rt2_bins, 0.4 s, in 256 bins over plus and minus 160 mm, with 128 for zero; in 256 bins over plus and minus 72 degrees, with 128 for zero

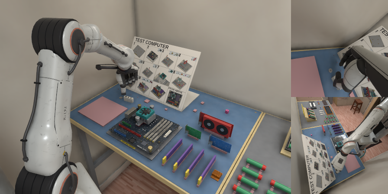R 562 445 46, 0 0 -100, 59 81 0, 13, tips 24 42 155, 25 91 156, 9 62 105, -14 57 94, -30 55 85. Base. Camera 65 -424 667, 49 67 -56, 79 -61 -4

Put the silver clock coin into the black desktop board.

0 119 135 107 128 128 128 230 128 128 128 128 128 128 128 128 128 128 128 128 128 128 128 128 128 128
